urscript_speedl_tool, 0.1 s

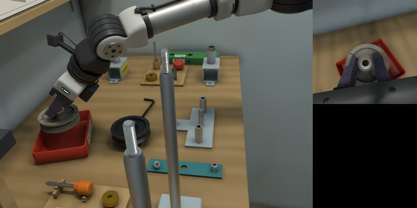R -253 325 544, -67 72 15, 21 0 98, 31. Base. Camera 421, -4 52 85, 100 8 0

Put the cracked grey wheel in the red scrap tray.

speedl(in_tool([-0.024, -0.011, 0.022, 0.00, 0.00, 0.00]), a=5)
rq_move(255)
set_base([0.000, 0.000, 0.00])
